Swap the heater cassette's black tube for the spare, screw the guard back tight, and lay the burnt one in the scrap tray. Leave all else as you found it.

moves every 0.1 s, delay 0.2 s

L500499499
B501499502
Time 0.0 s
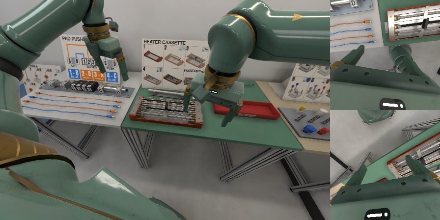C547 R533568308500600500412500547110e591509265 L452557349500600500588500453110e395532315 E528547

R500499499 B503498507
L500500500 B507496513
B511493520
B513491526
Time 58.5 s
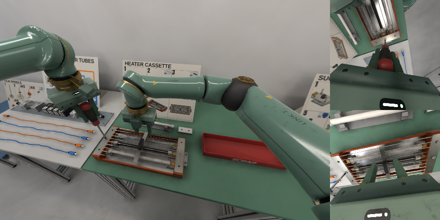C542 R480596321500600500599500483046e552543315 L438572319500600501458501409029e384524270 E492543

L501502499499441499500
L501502499499440499500
L501502499499441499500
L501502499499441499500
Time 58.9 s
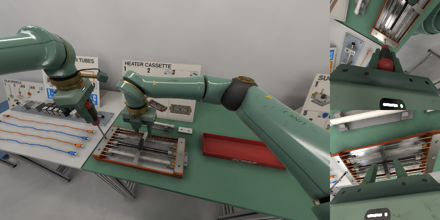C542 R480596321500600500599500483046e552543315 L438572319500600501544501410029e385517268 E492543

L501502499499440499500
L501502499499441499500
L501502499499441499500
L501501499499440499500
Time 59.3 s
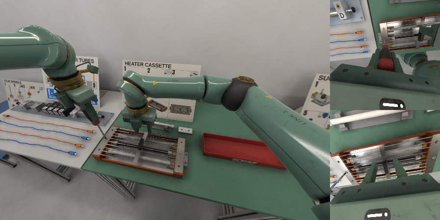C542 R480596321500600500599500483046e552543315 L437572319499600501595501467029e388509267 E492543

L501501499499441499500e505488497
L502501498500440499500e502496499
L502501498500441499500e500499499
L501501499500444498500e500499499
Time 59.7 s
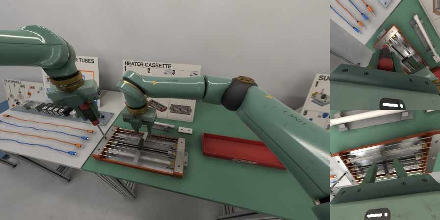C542 R480596321500600500599500483046e552543315 L437572319499600501584501554029e390504265 E492543

L501501499499465498500
hold
L502501499500498499500
hold
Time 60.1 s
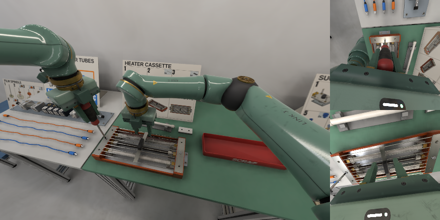C542 R480595321500600500599500483046e552543315 L437572319499600500545500589029e391502265 E492543

hold
L500497500499513498500
L499493501499528498500
L499494500500542499500
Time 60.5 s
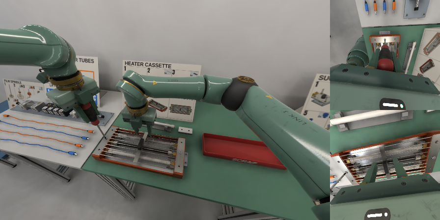C542 R480596321500600500599500483046e552543315 L437571319500600500557500582029e390503265 E492543

L500497499501552500500
L501499499500557500500
L500500500500559500500
L500500500500559500500
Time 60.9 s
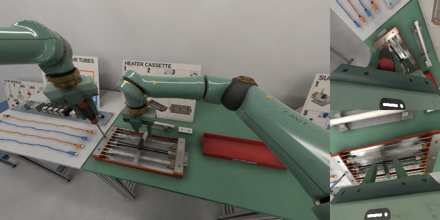C542 R480595321500600500599500483046e552543315 L437570319500600500596500528029e387510266 E492543

L500499499500558500500
L501499499500559501500
L501500499500559501500
L501500499500558500500
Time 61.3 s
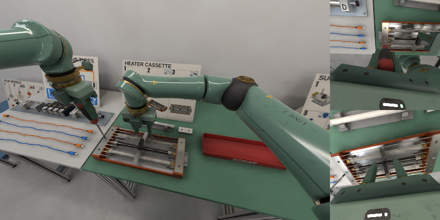C542 R480595321500600500599500483046e552543315 L437570319500600500575500433029e385518268 E492543

L500499499500559500500
L500498499500559500500
L501498499500559500500
L501498499500559500500
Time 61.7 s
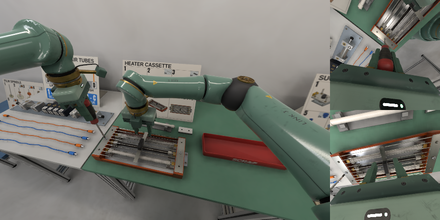C542 R480595321500600500599500483046e552543315 L437569319500600500506500400029e385525270 E492543

L501499499500559500500
L501499500500558500500
L500498500500559500500
L500498499500559500500
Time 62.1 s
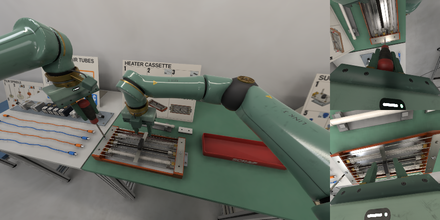C542 R480596321500600500599500483046e552543315 L438569319500600500419500441029e385532272 E492543

L500499499500560500500e501508502
L501499499500558500500e500501500
L501498500500554500500
L500498499500534500500e501503501
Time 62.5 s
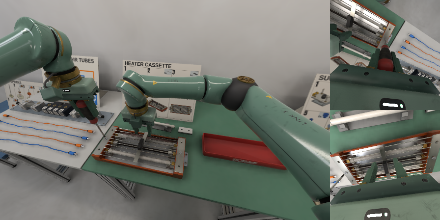C542 R480596321500600500599500483046e552543315 L438569319500600500401500516029e385535273 E492543

hold
hold
hold
L501503500500500500500
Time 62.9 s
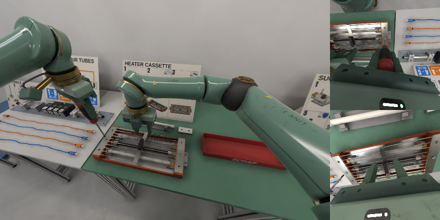C542 R480596321500600500599500483046e552543315 L437569319500600500411500545029e386537273 E492543

L502506500
L500506499
L499504498
L499504498
L500504499
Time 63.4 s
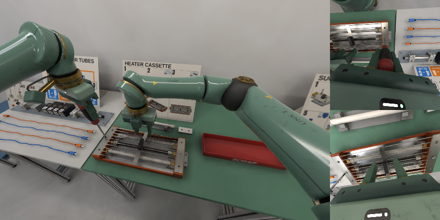C542 R480596321500600500599500483046e552543315 L438571319500600500411500545029e385539273 E492543

L501502500
hold
hold
hold
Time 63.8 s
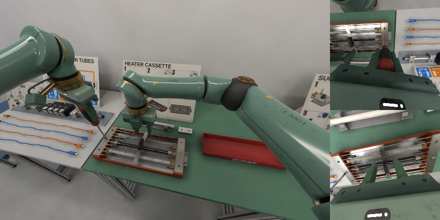C542 R480596321500600500599500483046e552543315 L437572319500600500411499545029e385539273 E492543

L500502499500476499500
L499502499500452499500
L499502500500444500500
L500502500499443500500
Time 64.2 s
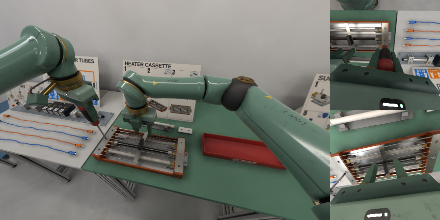C542 R480596321500600500599500483046e552543315 L437572319500600500402500521029e384536272 E492543

L500502500499441500500
L500502500499442500500
L500502500499442501500
L500502500499442501500
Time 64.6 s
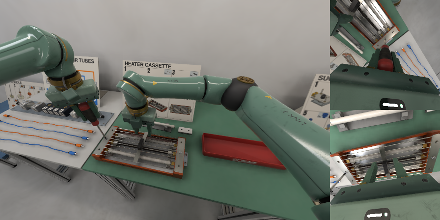C542 R480596321500600500599500483046e552543315 L437572319501600500427501432029e384529270 E492543

L499503500500443500500
L499503499500442500500
L499503500499442500500
L500503500499442501500
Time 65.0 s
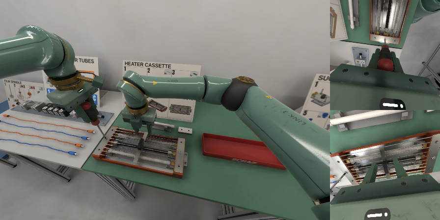C542 R480596321500600500599500483046e552543315 L437572319501600501494501400029e384522269 E492543

L500503500499442501500
L499503500499442500500
L499503500500442500500
L500503500500442500500
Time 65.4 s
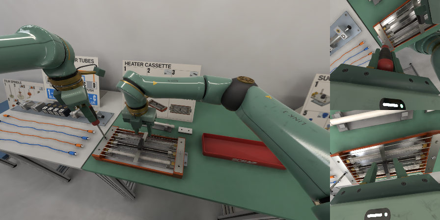C542 R480596321500600500599500483046e552543315 L437572319500600500572500431029e386514267 E492543

L500502500499441500500
L500502500499441500500
L500502500500442500500
L500502499500442500500e505490498
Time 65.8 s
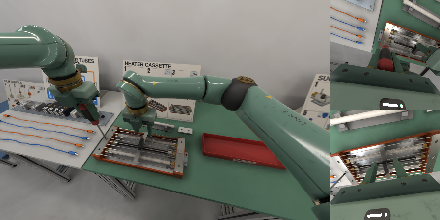C542 R480596321500600500599500483046e552543315 L437572319500600500599500511029e388507266 E492543

L500502500500442500500e501499500
L500502500500448500500
L500498500500478500500
L500494500501513500500
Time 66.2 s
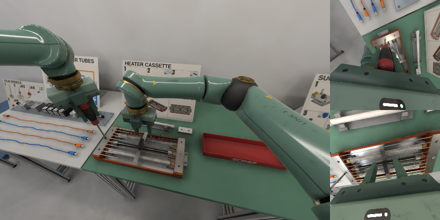C542 R480596321500600500599500483046e552543315 L437572319500600499550500587029e390503265 E492543

L501494499501539500500
L500497499500553500500
L500499499500558500500
L500500499500558500500
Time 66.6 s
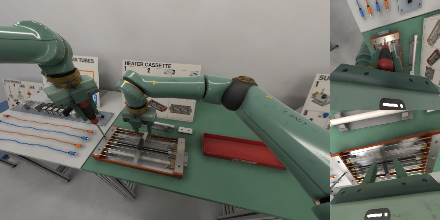C542 R480595321500600500599500483046e552543315 L437570319500600500578500563029e388507265 E492543

L501500499500559500500
L501499499500559500500
L500499499500559500500
L500500499500559500500
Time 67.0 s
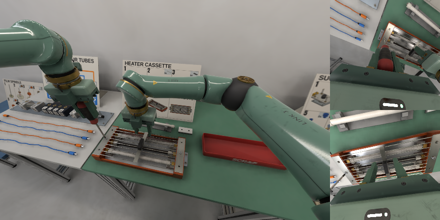C542 R480596321500600500599500483046e552543315 L437570319501600500595499469029e385515267 E492543

L500500499500559500500
L501500499500559500500
L501499499500559500500
L500499499501558500500
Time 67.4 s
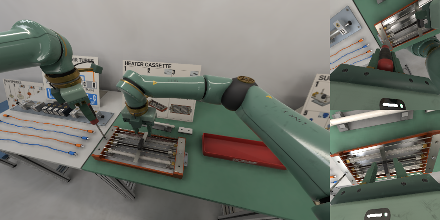C542 R480596321500600500599500483046e552543315 L437570319501600500534499406029e384523269 E492543

L500500499501558500500
L501500499500559500500
L501500499500559500500
L501499500500559500500
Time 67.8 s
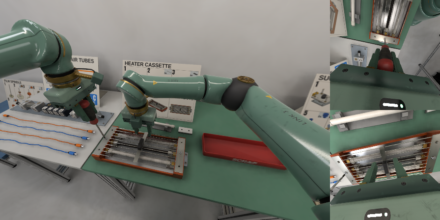C542 R480596321500600500599500483046e552543315 L437570319501600500458500409029e384530271 E492543

L500499500500559500500
L500500499500559500500
L500500499501559500500e500509501
L501500499500555500500e499499499
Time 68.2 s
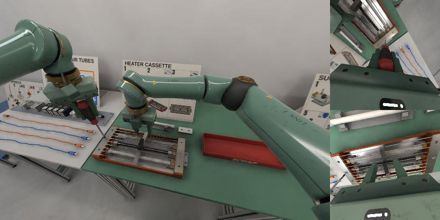C542 R480596321500600500599500483046e552543315 L437570319500600500403500476029e385537273 E492543

L500500499500534500500
L501501499500512500500
L500504500
L500506500
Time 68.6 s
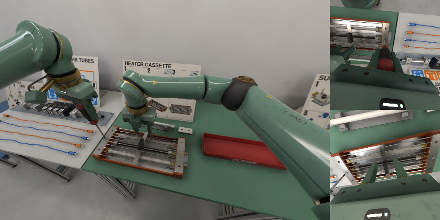C542 R480596321500600500599500483046e552543315 L437570319500600500408500538029e385537273 E492543

hold
L500502499500500500500
hold
hold
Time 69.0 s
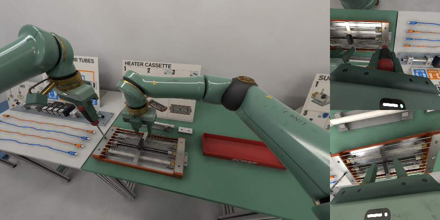C542 R480596321500600500599500483046e552543315 L437571319500600500408500539029e385538273 E492543

L500503499500476500500
L500503499500452500500
L500503500499442500500
L499503500499441500500
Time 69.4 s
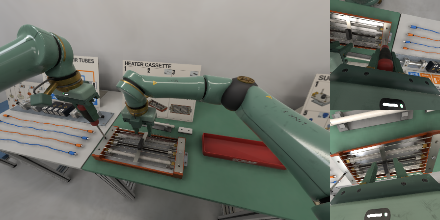C542 R480596321500600500599500483046e552543315 L437572319501600501400501495029e384536272 E492543

L499503500499441500500
L499503500499441500500
L500503500499442500500
L500503500499442501500
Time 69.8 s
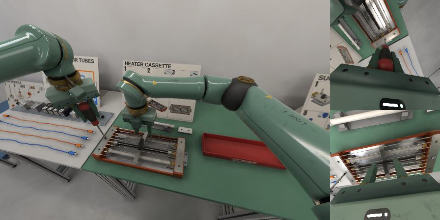C542 R480596321500600500599500483046e552543315 L437571319501600501432501427029e384528270 E492543

L500503500499442501500
L499503500499441500500
L499503500500441500500
L499503500500442500500
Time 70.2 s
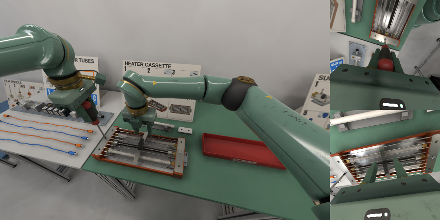C542 R480596321500600500599500483046e552543315 L437571319500600500512500401029e384521269 E492543

L499503500499442500500
L500503500499442500500
L500503500500442500500
L500503500500441500500
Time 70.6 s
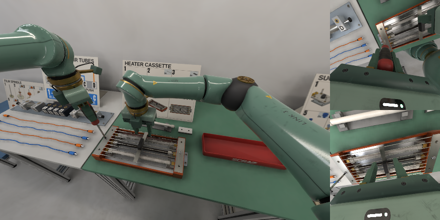C542 R480596321500600500599500483046e552543315 L437571319500600500583500445029e386514267 E492543

L500503500500442500500
L500503500500441500500
L500503500500442500500
L500503500500441500500e503494499
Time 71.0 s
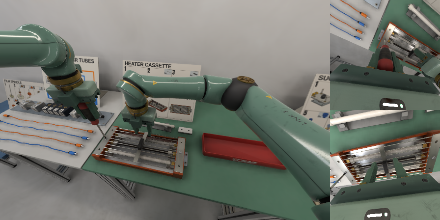C542 R480596321500600500599500483046e552543315 L437572319500600500592500538029e389506266 E492543

L500503500500441499500e501497499
L499502500500448499500
L500498500500478499500
L500494500500513500500
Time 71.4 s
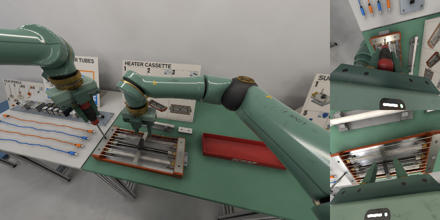C542 R480596321500600500599500483046e552543315 L437572319500600500544500590029e391502265 E492543

L501494500500538500500
L500497499501552500500
L500499499501558500500
L500499499500559500500
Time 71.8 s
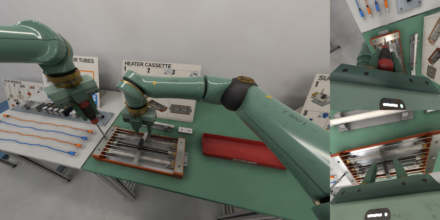C542 R480596321500600500599500483046e552543315 L437570319500600500586500551029e389506265 E492543

L500500499500558500500
L501500499500559500500
L500500499500560500500
L500499499500559500500
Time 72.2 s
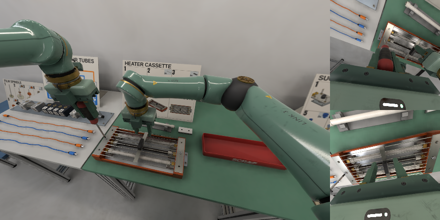C542 R480596321500600500599500483046e552543315 L437570319501600500594500465029e386514267 E492543

L501499499500560500500
L501500499500559500500
L500500499500559500500
L500500499501559500500
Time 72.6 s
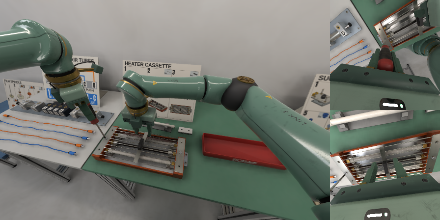C542 R480596321500600500599500483046e552543315 L437570319501600500541499409029e384522269 E492543

L500500499501559500500
L501499499500559500500
L501499499500560500500
L501500499500559500500
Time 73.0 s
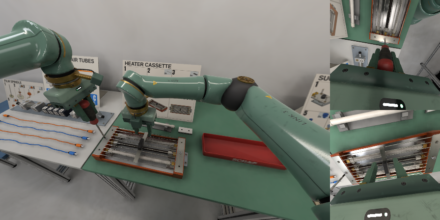C542 R480596321500600500599500483046e552543315 L437570319501600500454500411029e384529271 E492543

L500500499501559500500
L500500500501559500500
L500500500500558500500e502509503
L501499499500555500500
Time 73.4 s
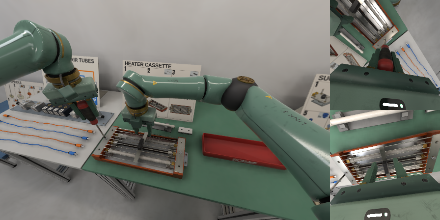C542 R480596321500600500599500483046e552543315 L437570319501600500400501490029e385536272 E492543

L501499499500535500500e501503501
L500502499
L500505499
L500507499500500500500
